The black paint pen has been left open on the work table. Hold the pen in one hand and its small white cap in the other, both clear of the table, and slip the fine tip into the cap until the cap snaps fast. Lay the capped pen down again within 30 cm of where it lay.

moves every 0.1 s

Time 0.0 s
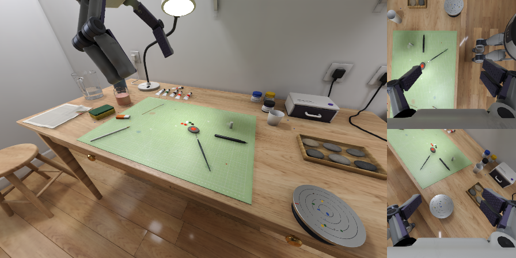C537 R576530277479566572585477547120e623527189 L486515312541591493467507406120e416509301

R500500500500500500460 L500500500500500500460
R500504508500502501460 L506507504502500501460
R500511520499504502460 L515517510504499502460
R500518532498506503500 L524527515507499503500
R500521539498508504500 L530533519508499504500
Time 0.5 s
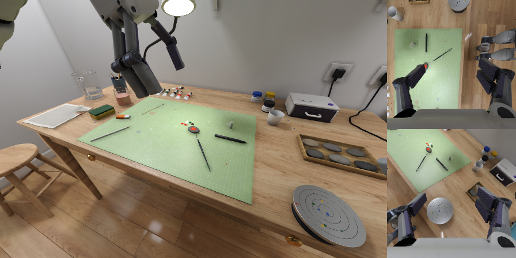C537 R576535286481567571588480542093e623526194 L493522316538592499468512406098e418510303

R500522542499509504460 L532536520509499505460
R501523543500509504460 L533537521510499505460
R501524544500509504467 L533537520510499505468
R500524544500510504500 L533537520510499504500
R500523544499510504500 L533537521510499504500
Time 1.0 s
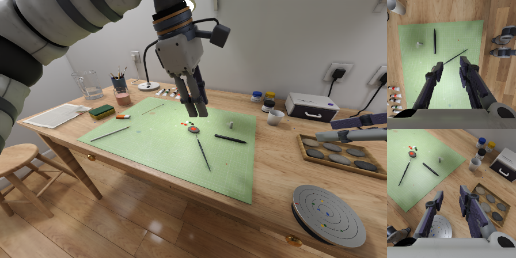C537 R576547307487568572595488528036e623524211 L509540326529595514467524408036e429512308

R500523543499510505500 L533537521510499504500
R501523544500509505500 L533537521510498505500
R501524543500509504500e491509536 L533536520510498505500
R501524543500509504500 L533536520509499505500e535510507
R500523542500509504500 L532536520509499504500e536513506
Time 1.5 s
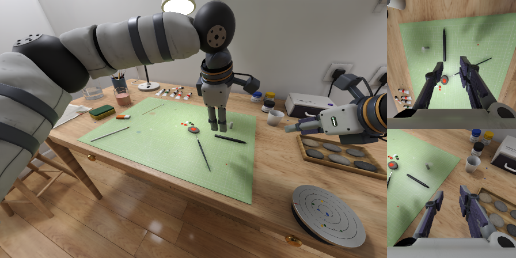C537 R577558329493569572599496514036e618527229 L525559336520594529466534412036e445515312

R500521539501509504500 L530534519509499504500e534514504
R500517534501508503500 L526528516508499504500
R501512523501506502500 L518519511506499502500
R500505511
R500501503 L502502502
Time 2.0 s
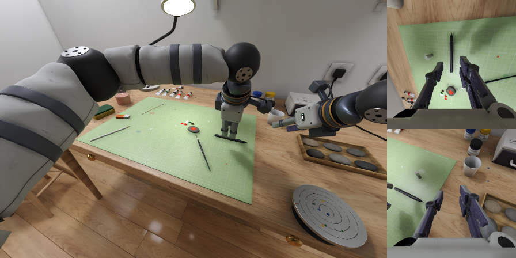C537 R577564341497568573600500505036e613529241 L534568342515591538466541415036e458519313

hold
hold
L502509505494500503484
L504517510489500505500
L505522513486500506500
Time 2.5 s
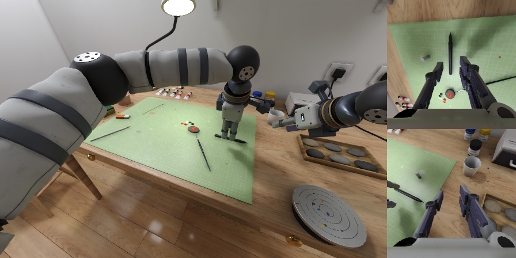C537 R577564341497568573600500505036e613529241 L535573345511595528465531412032e462521313

L504521513486501505500
L503521511488501504500
L503520508492500503500
L502516505496500502500
L501512503
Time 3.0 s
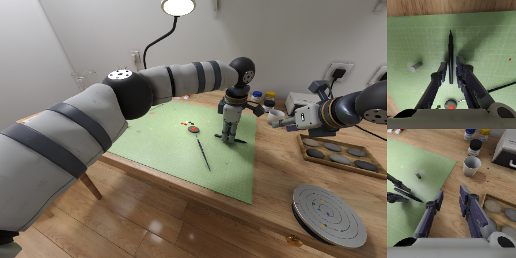C537 R577564341497568573600500505036e613529241 L536582349505599513463514408020e472528312

L501506502
hold
hold
L500502501500500500479
hold
hold
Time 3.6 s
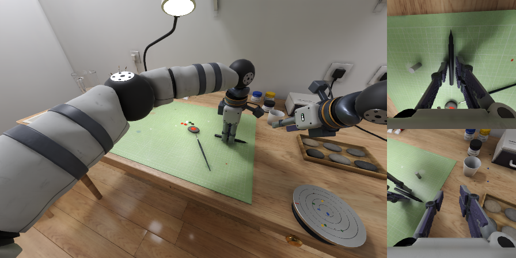C537 R577564341497568573600500505036e613530241 L536583349505599513462514408012e473529312

hold
L500501500
hold
L500499500
L500490500
L499479497500499499500
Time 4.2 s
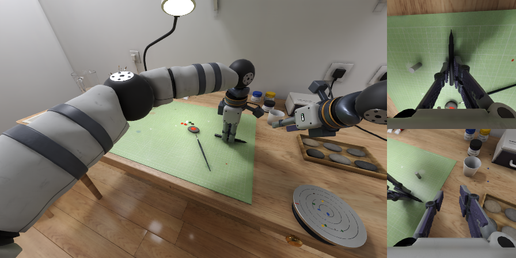C537 R577564341497568573600500505036e613529240 L536582349505599513463514408010e473528312

L494471488498497495500
L487469478496494490500
L481470470494492487500
R497500501 L479472465492491485500
R484502506 L478473463491490485500
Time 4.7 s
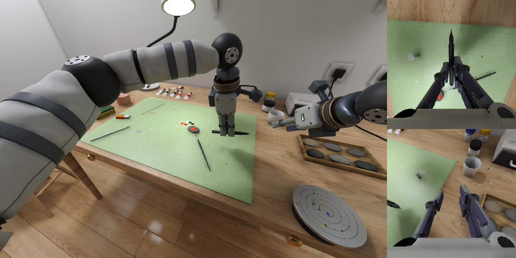C537 R576564341497568573600500505036e613529241 L530567338521597509474514404010e454523314

R468504512 L478473463491490485500
R454505518 L478473463491490485500
R449505520 L478474464492491485500
R447507521 L479473464492491485500
R449509522 L479473464492491485500
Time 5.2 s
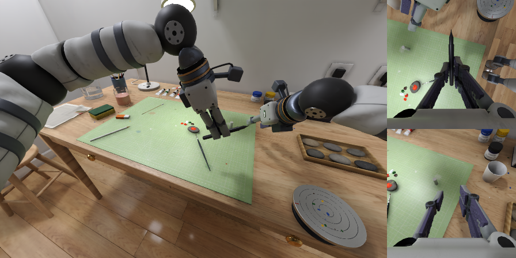C537 R556567349497569573600500505036e600529255 L520554320545589504494507400010e429522311

R461513524 L481476467492492486500
R475516523 L484480473494493488500
R488512516 L490488483496496493500e480505492
L496495493e494504498
hold
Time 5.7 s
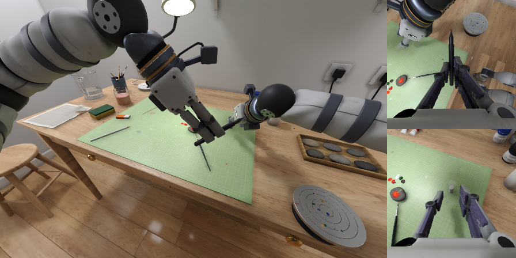C537 R544572358497568573600499504036e589531264 L513546309558581502504500400010e416524307

L501500500499500500500
hold
R500504504500500500490
R500511511
R499516516
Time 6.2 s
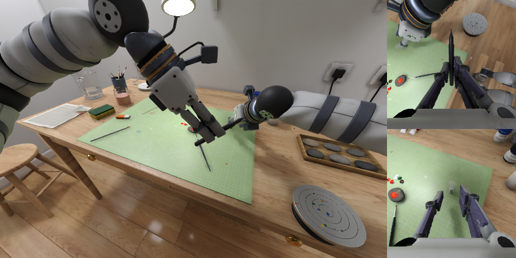C537 R544574360497568573600500505036e588532265 L513546309558581501504499400010e417524307

R499517517
R499514514
R500510511
R501506507
hold
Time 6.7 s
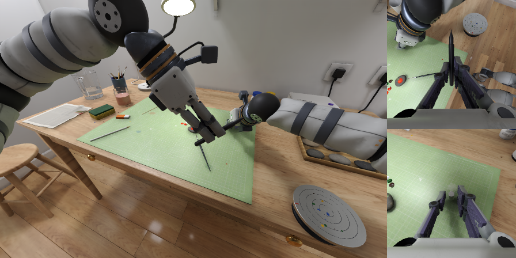C537 R544580366497569573600500505026e583536268 L513546309558581501504499400010e417524307

R500501501
hold
hold
R500500500500500500474
hold
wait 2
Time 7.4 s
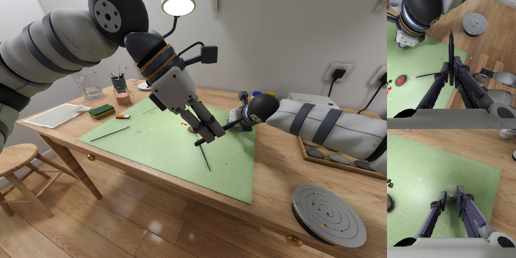C537 R544580366497568573600500505013e583537268 L513546309558581501504499400010e417524307

hold
hold
R500498500
R500489499500500501500
R500479495500501503500
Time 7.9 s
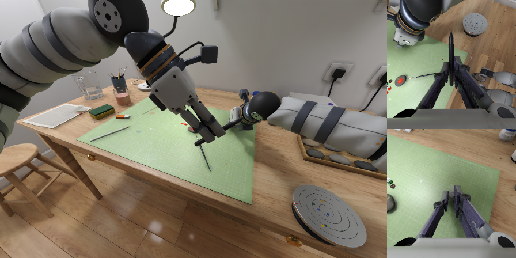C537 R544578366496568573600500504012e583536268 L513546309558581501504499400010e417524307

R499473484499503508500
R499472473499505513500
R499472466498506516500
R499472464497506518500
R498472463496506518500
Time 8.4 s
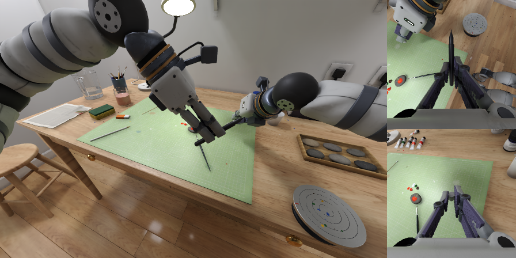C537 R543564352487568572597524495012e594530261 L513546309558581501504499400010e416524307

R498473463495506518500
R498473463495507518500
R498473463495507518500
R499473463494507518500e519499480
R499472463494506518500e518497480
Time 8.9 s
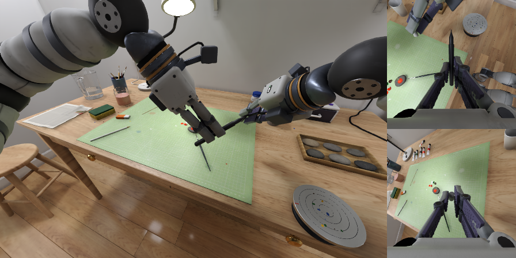C537 R542550333475567570584551482012e605527250 L513546309558581501504499400010e416524307

R498473463494506518500e516495480 L503500500
R498473463493506518500e514494478 L506500500
R498472463492506518500e513494480 L508500500
R498474464492506517500 L508501501
R498475467493505515500 L507500501
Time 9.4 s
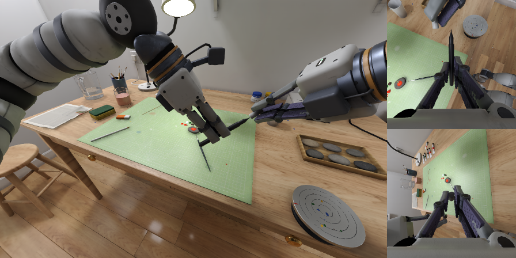C537 R541537315463565566563570467012e612525240 L516547310558581501504498400010e419523308

R498480472494504513500 L505500500
R499487483496503508500
hold
hold
R500500500
hold
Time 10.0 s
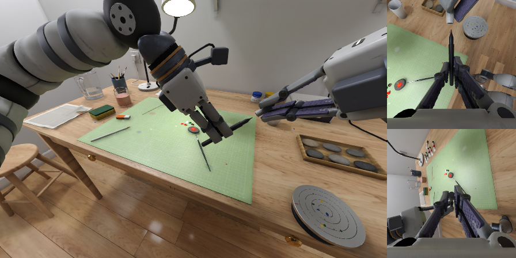C537 R541533309459564565556574462012e615524236 L517547310558581501504499400010e420523308

L502499501
L504497502
L505495502
L506494501
L507494500
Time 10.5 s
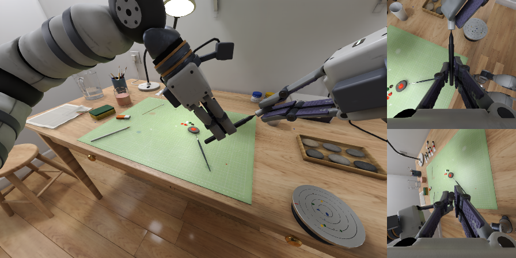C537 R541533309459564565556574462012e615524236 L519545310558581501504499400010e422522309

L508495500
L508494501
L508494501
L508494500
L508494500
